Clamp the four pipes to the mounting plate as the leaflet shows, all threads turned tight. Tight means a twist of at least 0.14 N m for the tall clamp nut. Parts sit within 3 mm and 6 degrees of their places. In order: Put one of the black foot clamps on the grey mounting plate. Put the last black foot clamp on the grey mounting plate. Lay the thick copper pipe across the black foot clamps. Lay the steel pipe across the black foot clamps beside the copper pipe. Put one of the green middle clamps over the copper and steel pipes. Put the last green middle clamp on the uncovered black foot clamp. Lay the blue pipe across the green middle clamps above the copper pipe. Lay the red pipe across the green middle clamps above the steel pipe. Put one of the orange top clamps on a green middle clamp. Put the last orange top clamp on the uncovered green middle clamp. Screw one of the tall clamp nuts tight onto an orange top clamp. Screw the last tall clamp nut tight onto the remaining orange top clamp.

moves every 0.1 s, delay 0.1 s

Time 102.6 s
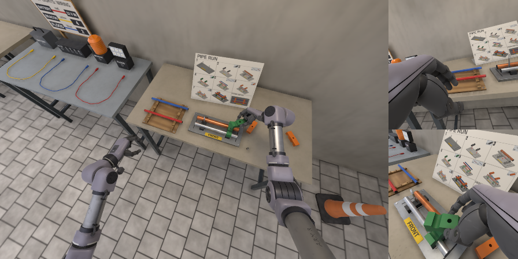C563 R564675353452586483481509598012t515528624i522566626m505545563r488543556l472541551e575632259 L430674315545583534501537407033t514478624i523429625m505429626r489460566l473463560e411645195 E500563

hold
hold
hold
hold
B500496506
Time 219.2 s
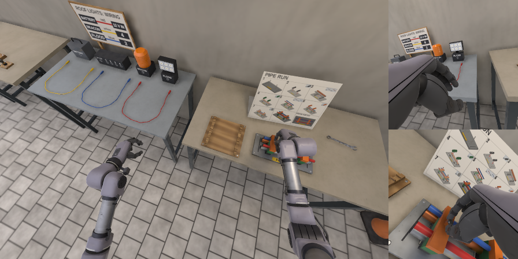C563 R615687328500600500536500593001t515535624i521557625m505545563r488543556l472541550e591644225 L432674312541584535516531406026t515474624i522433625m505432625r489460566l473463560e421649192 E500563

hold
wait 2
R500500500t502507499i500493498
R499499499t500499500i500499500
R494499493i500501500
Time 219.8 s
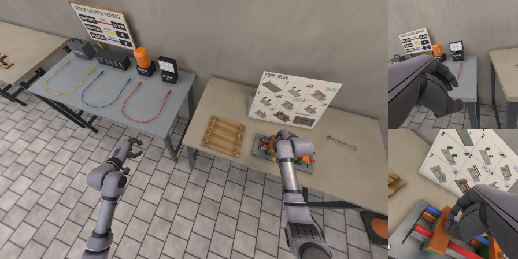C563 R615687328500600500538500592001t515535624i521558625m505545563r488543556l472541550e590644226 L432674312541584535516531406026t515474624i522433625m505432625r489460566l473463560e421649192 E500563

R490500488
R496501487t500499500i500499499
R507502489t500498500
R516501490
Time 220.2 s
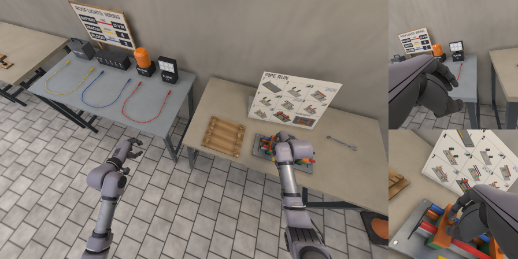C563 R612686325499600501538499592006t515534624i522566627m505545563r488543556l472541550e591645221 L432674312541584535516531406026t515474624i522433625m505432625r489460566l473463560e421649191 E500563

R520501492i499491497
R516502508i499486496
R504502527i499487496
R492499531t500499500i500499500m500499504r500499503l500499503
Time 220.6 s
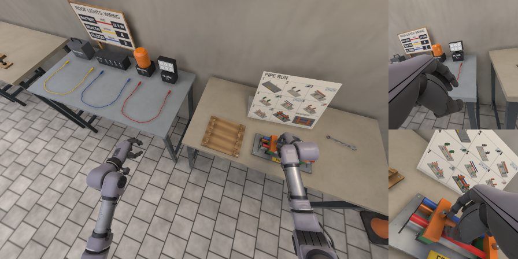C563 R618687326499600500538500592003t514533624i521558624m505545563r488543556l472541550e592643227 L432674312541585535516531406026t515474624i522433625m505432625r489460566l473463560e421648192 E500563

R487498518t500498501i500504502m500499506r500498506l501497505
R483499508t504502500i501505502m500500506r500498506l501498505
R481500506t507504500m500500504
R484500490t511507499
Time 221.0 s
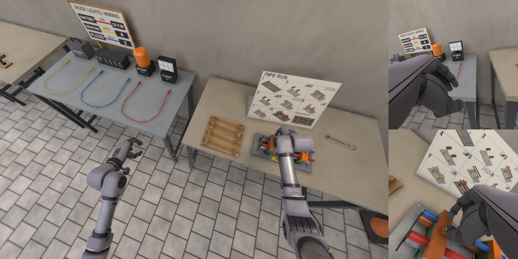C563 R615687332500600499538501593011t507525624i522561625m505544568r489541561l473538555e588643231 L433674312541584535516531406026t515474624i522433625m505432625r489460566l473463560e421648192 E500563

R493499474t510512498
R507501470t502504499m500500501r500500501l500500501
R514500482t498499500i500501500m500500503r500500502l500500502
R518500492
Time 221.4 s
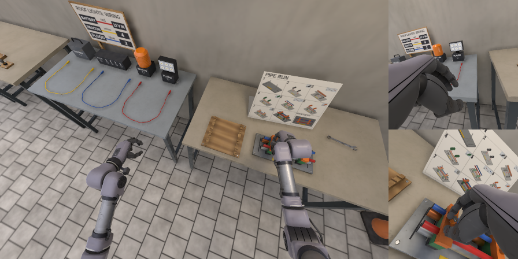C563 R612687325499600501538500592006t518533623i522564626m505544571r489541563l473538556e589645222 L432674312541584535516531406026t515474624i522433625m505432625r489460566l473463560e421648192 E500563

R522500494
R522501508t499499501i499495499
R511501525i499488498
R492500530i500496499r500499501l500499501
